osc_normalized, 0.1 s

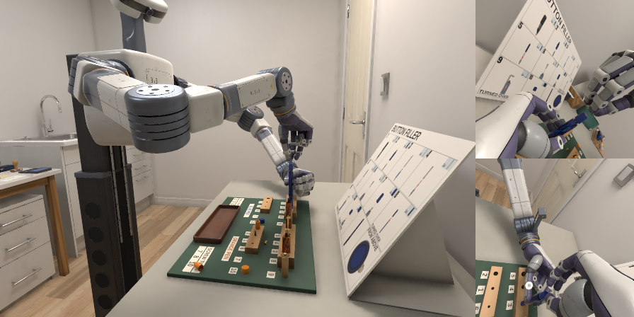R 544 -46 980, 0 0 -100, 50 86 0, 10, tips 15 36 123, 23 60 124, 7 61 124, -10 40 65, -21 39 59. L 546 -42 898, -39 -92 0, -92 39 1, 9, tips 15 -36 124, 24 -59 125, 7 -59 125, -10 -43 56, -22 -42 51. Base. Camera 570 -825 1121, -22 96 -18, 97 22 -3

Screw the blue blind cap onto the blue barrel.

[0.001, 0.001, -0.004, 0.000, 0.000, 0.000, 0.62, 0.000, 0.000, 0.000, 0.000, 0.000, 0.000, 0.000, 0.000, 0.000, 0.000, 0.000, 0.000, 0.000, 0.000, 0.000, 0.000, 0.000, 0.000, 0.000, 0.000, 0.000, 1.00, 0.000, 0.000, 0.000, 0.000, 0.000, 0.000, 0.000, 0.000, 0.000, 0.000, 0.000, 0.000, 0.000, 0.000, 0.000, 0.000, 0.000, 0.000]
